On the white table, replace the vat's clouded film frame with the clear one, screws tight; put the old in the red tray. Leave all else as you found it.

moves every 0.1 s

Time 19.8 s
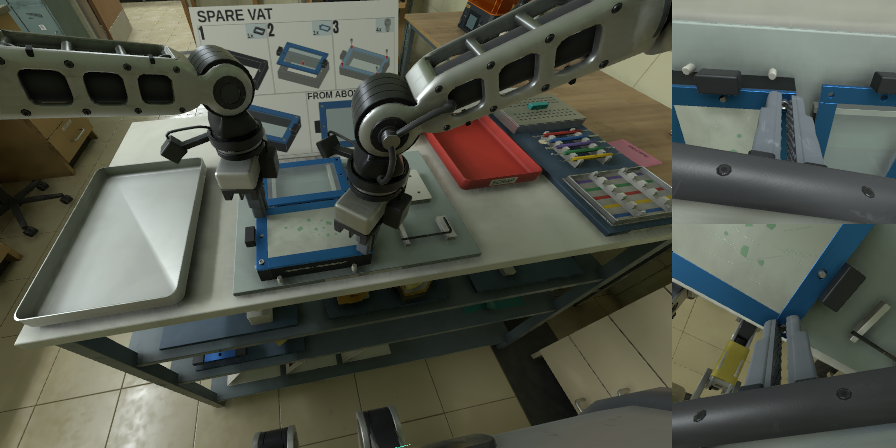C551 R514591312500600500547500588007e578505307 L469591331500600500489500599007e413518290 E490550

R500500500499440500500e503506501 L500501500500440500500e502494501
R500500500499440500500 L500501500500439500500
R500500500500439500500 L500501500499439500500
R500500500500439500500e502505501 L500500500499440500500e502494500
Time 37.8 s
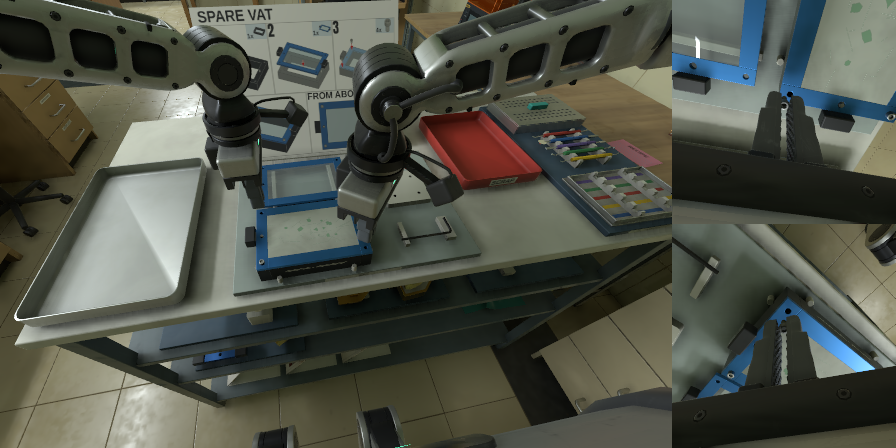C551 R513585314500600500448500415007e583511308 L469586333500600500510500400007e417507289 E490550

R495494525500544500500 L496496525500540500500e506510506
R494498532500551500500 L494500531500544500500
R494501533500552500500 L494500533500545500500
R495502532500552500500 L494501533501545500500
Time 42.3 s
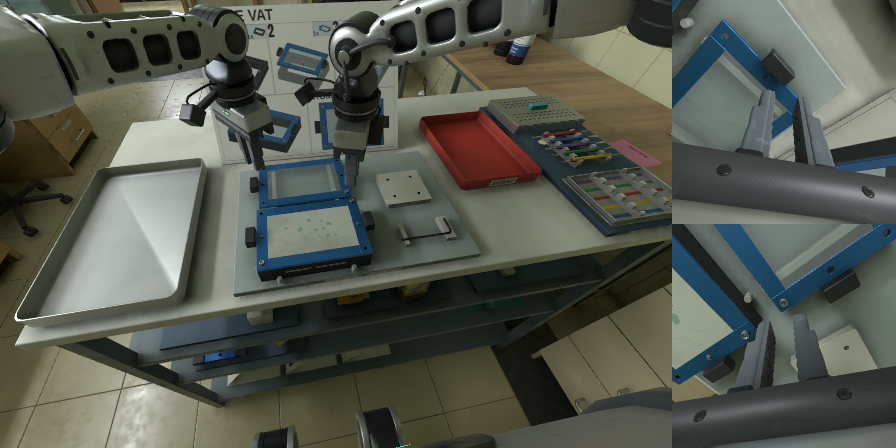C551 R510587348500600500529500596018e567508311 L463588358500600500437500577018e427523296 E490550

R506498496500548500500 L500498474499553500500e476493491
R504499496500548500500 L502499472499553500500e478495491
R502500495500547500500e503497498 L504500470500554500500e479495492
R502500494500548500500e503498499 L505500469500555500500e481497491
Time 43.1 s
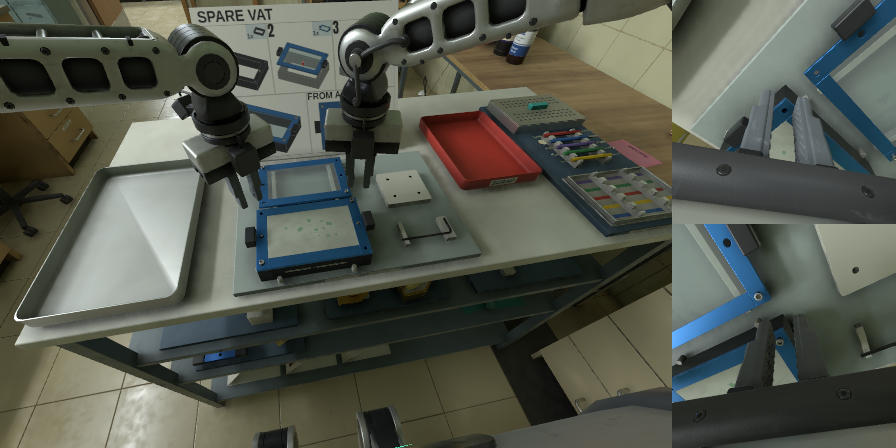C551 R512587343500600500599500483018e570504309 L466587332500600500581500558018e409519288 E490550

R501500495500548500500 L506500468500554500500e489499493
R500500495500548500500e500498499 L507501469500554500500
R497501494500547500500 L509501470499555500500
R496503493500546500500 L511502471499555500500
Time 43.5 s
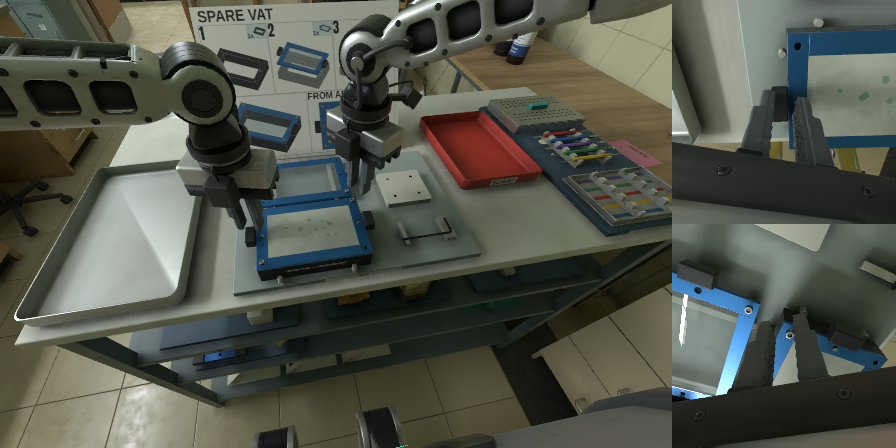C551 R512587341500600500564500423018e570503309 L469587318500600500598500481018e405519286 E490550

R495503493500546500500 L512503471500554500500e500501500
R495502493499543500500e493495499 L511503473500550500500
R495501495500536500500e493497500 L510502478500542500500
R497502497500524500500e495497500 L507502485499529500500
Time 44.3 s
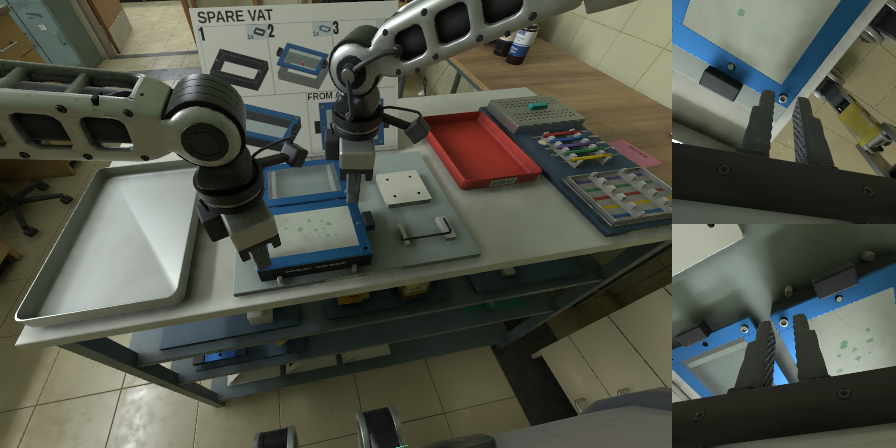C551 R509589337500600500497500400018e566500308 L474589305500600500550500413018e406520286 E490550

R500502500500502500500 L500502500500502500500
R500505500500506500500 L500505500500505500500
R499507500500509500500 L499507500500506500500
R499508500500510500500 L499508500500506500500
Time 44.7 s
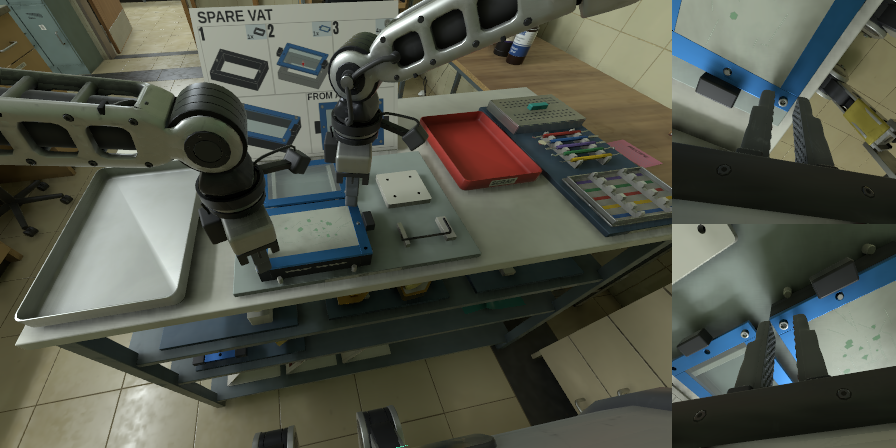C551 R509591337500600500488500401018e565500309 L474591305500600500544500410018e406521286 E490550

R500506500500508500500 L499506500500505500500
hold
R500500500500487500482 L500500500500487500482
R500500499500463500500 L500500500500463500500
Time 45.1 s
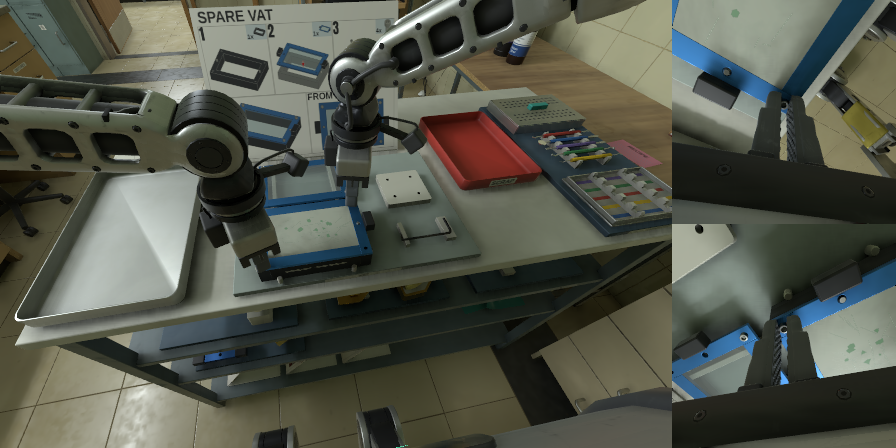C551 R509592338500600500490500400007e565501309 L474592305500600500548500412007e406522286 E490550

R500500500500446500500 L500500500500446500500
R500500500500440500500 L500500500500440500500e501498500
R500500500500439500500 L500500500500439500500
R500500500500439500500 L500500500500440500500
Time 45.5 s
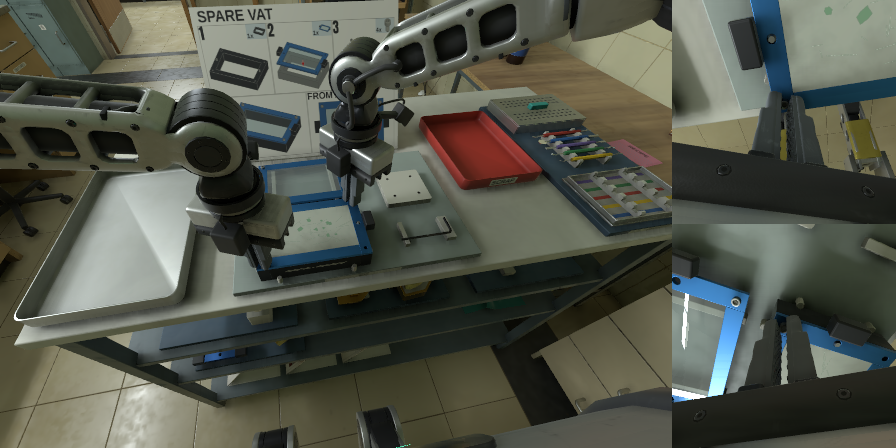C551 R509591337500600500576500435007e569506310 L474592305500600500599500488007e405522286 E490550

R500500500500440500500 L500500500500440500500e501496500
R500500500500440500500 L500500500500439500500
R500500500500440500500e502507502 L500500500500439500500
R499500500500440500500 L500500500500440500500
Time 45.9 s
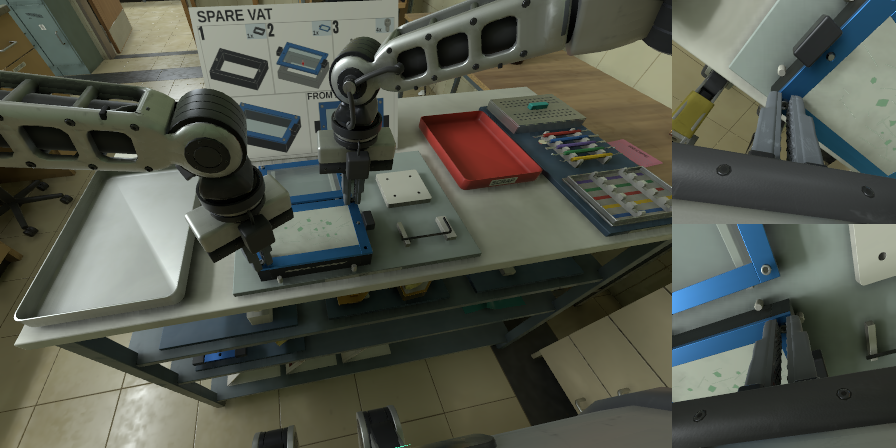C551 R509591337500600500600500507007e571510311 L474592305500600500578500562007e406521286 E490550

R499500500500439500500 L499500500499440500500
R499500500500439500500 L499500500499440500500e501497500
R499500500500440500500 L499500500499439500500
R499500500500440500500 L499500500500439501500
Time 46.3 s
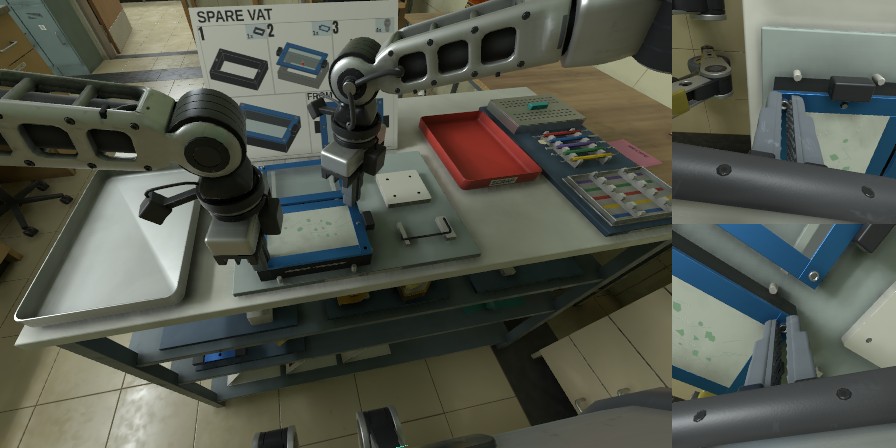C551 R509591337500600500547499588007e572513312 L474592305501600500489500599007e406520286 E490550

R499500500499439500500e502505501 L499500500499440501500e501497500
R499500500499439500500 L499500500499440500500
R499500500500440500500 L499500500500439500500
R499500500500440501500 L500500500500439500500e501496500
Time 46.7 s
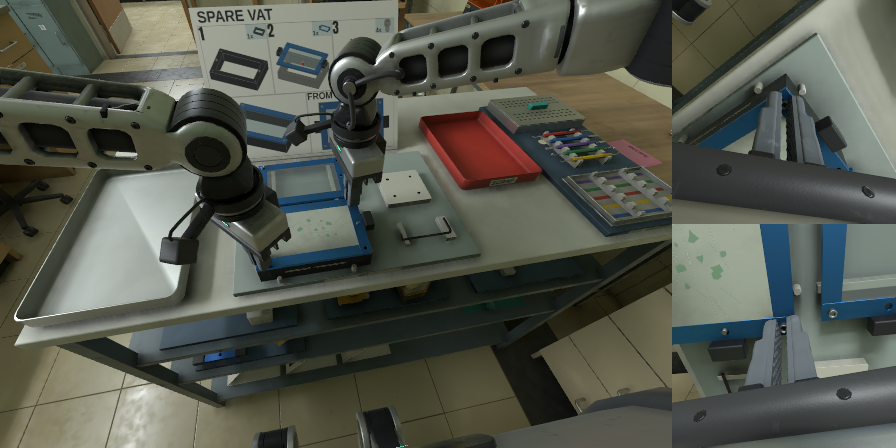C551 R509591338501600501460500592007e573516312 L474592305500600500415500553007e406520286 E490550

R499500500499439501500 L500500499500440500500
R499500499499439500500e501502500 L500500499500440500500
R499500499500440500500 L500500499499440500500
R499500499500440500500 L500500499499440500500e501496500
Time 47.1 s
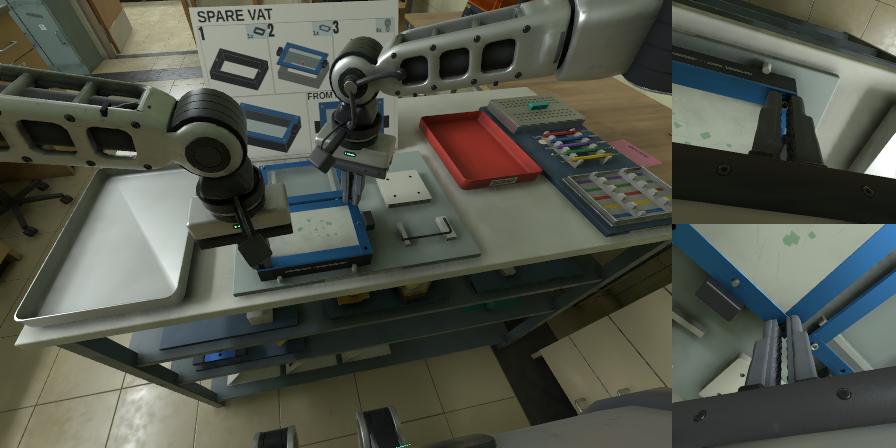C551 R509591338500600500404500526007e574517312 L474592305500600500405500468007e406518286 E490550

R499500499500439500500 L500500499499439500500
R499500499500439500500 L500500499500439500500
R499500499499440500500 L500500500500440500500e501496500
R500500499499440500500 L500500500500440500500
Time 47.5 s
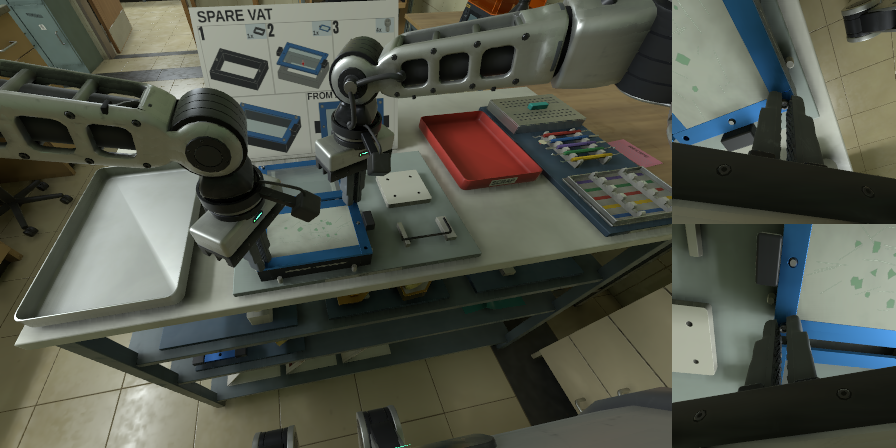C551 R509591338500600500419500441007e575520312 L474592305500600500466500406007e407517286 E490550

R500500499500453500500 L500500500500453500500
R500500499500476500500 L500500500500477500500
L500500500500494500500
hold
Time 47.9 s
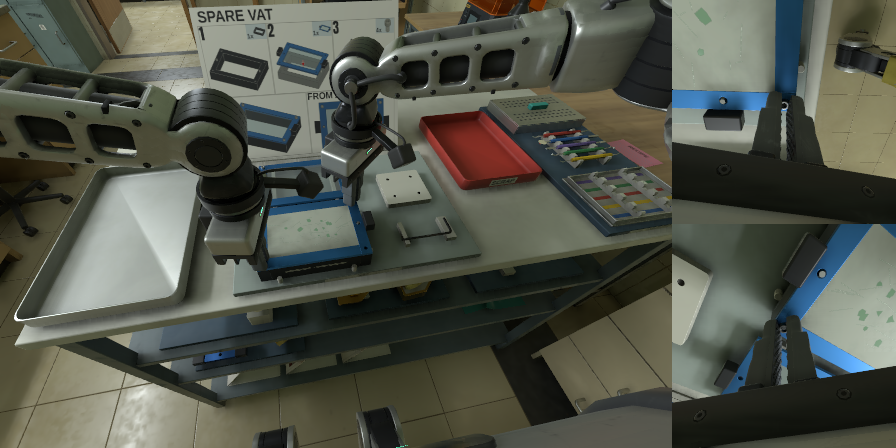C551 R509591338500600500442500418007e575521312 L474592305500600500497500400007e407517286 E490550

hold
R500500499499525500510e498496500 L500500500500525500510
R500500499500550500507 L500500500500550500507
R500500500500561500500 L500500500500559499500e498501499
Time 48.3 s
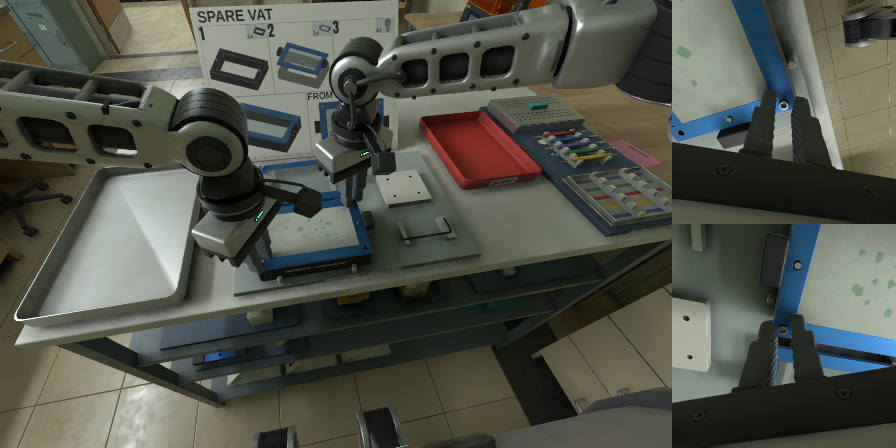C551 R509591337500600500412500453014e575520312 L474592305500600500453500412014e407517286 E490550

R500500501500561500500 L500500500500560500500
R500500501500561500500e497494500 L500500500500561500500
R500500500500560500500 L501500500500561500500
R500500500500560500500 L500500500500560500500
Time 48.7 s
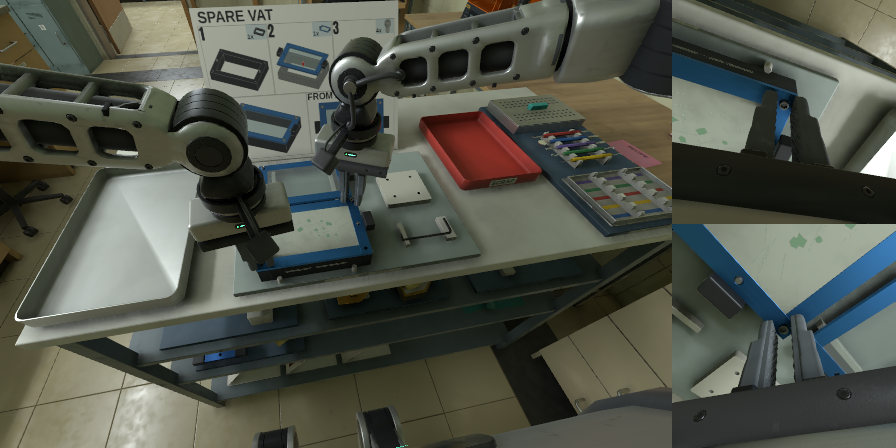C551 R509592337500600500405500530014e574518312 L474592305500600500404500471014e407518286 E490550

R500500500500560500500 L500500500500560500500e500501500
R500500500501561500500 L500500500500560500500
R500500500501561500500e498492499 L500500500500561500500
R500500500500560500500 L500500500500561500500
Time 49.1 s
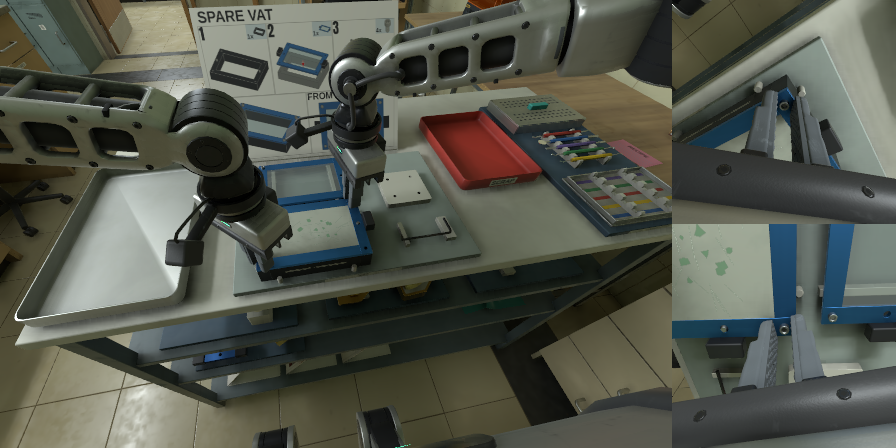C551 R509592337500600500475500597014e573516312 L474592305500600500425500566014e406519286 E490550

R500500500500560500500 L500500500500560500500e500500500
R500500500500561500500 L500500500500560500500
R500500500500561500500e497493499 L500500500500561500500
R500500500500560500500 L500500500500561500500
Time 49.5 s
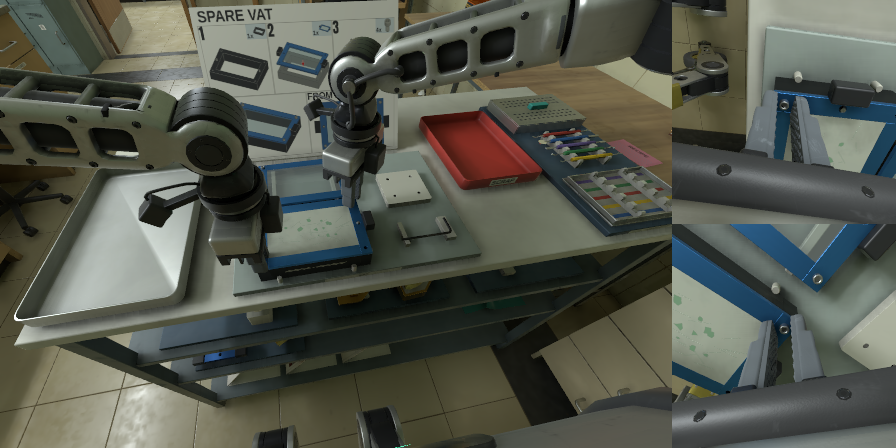C551 R509592338500600500560500580014e572513312 L474591305500600500505500600014e406520286 E490550

R500500500500560500500 L500500500500560500500
R500500499500560500500e497491498 L500500500500560500500e499500500
R500500500501560500500 L500500500500560500500
R500499500500560500500 L500500500500561500500
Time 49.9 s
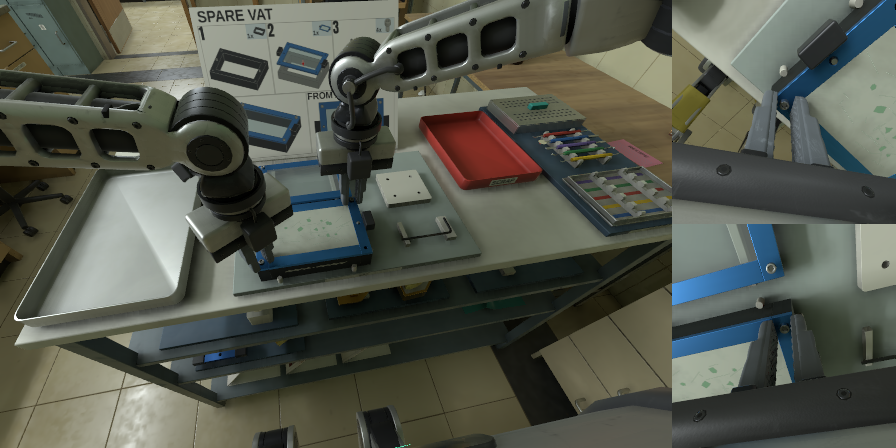C551 R509591337500600500600500504014e571510311 L474591305499600500581501559014e406521287 E490550

R500500500500561500500 L500500500500561499500e498501499
R500500500500561500500 L500500500500560499500
R500500500500560500500e493489498 L500500500501560500500
R500500500500560500500 L500500500501560500500
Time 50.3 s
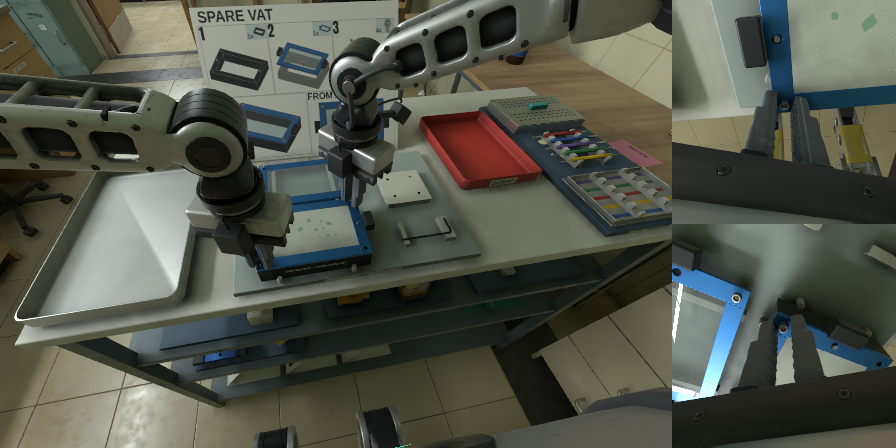C551 R509592338500600500565500424014e569506310 L474592305500600500596500473014e406522286 E490550

R500500500500552500486 L500500500500552500486
R500500500500511500500 L500500500500511500500e501498500
R500500500500466500500 L500500500500466500500
R500500500500444500500 L500500500500444500500
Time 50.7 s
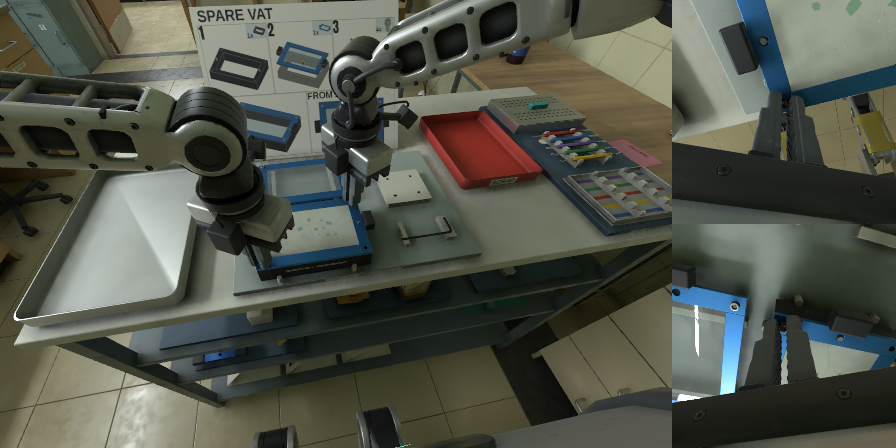C551 R509591337500600500568500426007e568505310 L474591305500600500597500477007e406521286 E490550

R500500500500440500500 L500500500500440500500e500497500
R500500500500439500500 L500500500500439500500
R500500501500439500500 L500500500500439500500
R500500501500440500500e503506501 L500500500499440500500e501498500
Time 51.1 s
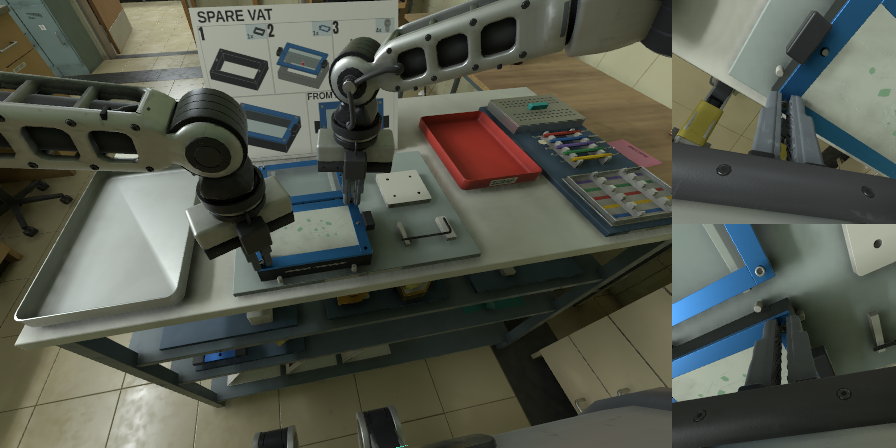C551 R509591337500600500600500507007e571510311 L474591305500600500579500562007e406521286 E490550

R500500501500440500500 L500500500499440500500
R499500501500439500500 L500500500500439500500
R499500501500439501500 L500500500500439500500e501496500
R499500501500440501500 L500500500500440500500
